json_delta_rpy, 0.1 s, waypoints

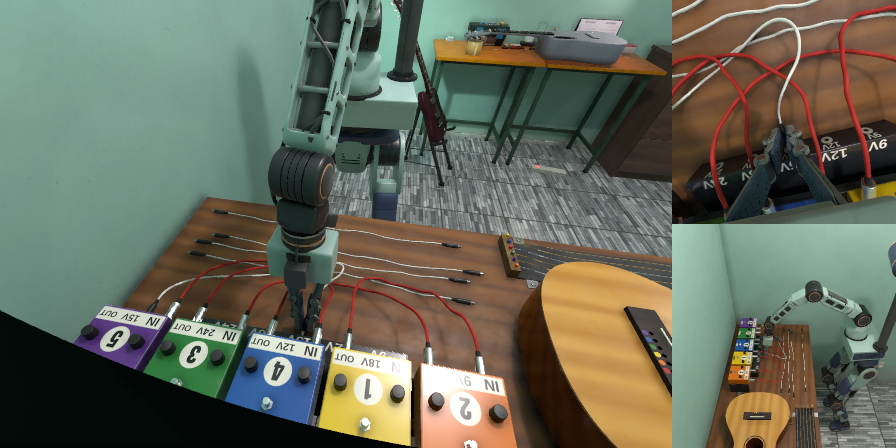R 622 -49 38, 14 -2 -99, 9 100 0, 9. Base. Camera 908 25 545, -72 -6 -69, -9 100 1

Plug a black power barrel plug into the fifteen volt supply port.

{"arm": {"position": {"x": 0.5, "y": -0.2, "z": -2.7}, "rotation": {"roll": 0.3, "pitch": -0.1, "yaw": 1.0}, "grip": 0.00}, "base": {"forward": -0.1, "left": -0.2, "turn_left": 0.0}}
